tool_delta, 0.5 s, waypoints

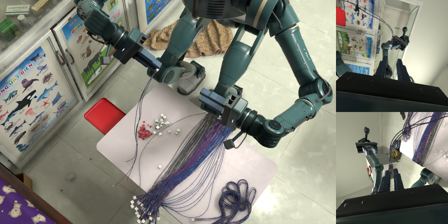R -54 912 642, 77 52 -36, -55 84 4, 11. L 88 909 534, -82 0 58, 0 -100 0, 26. Camera 1820, -2 88 47, 100 2 0

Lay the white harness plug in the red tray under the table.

R506509492462483484498 L500500494500500500500
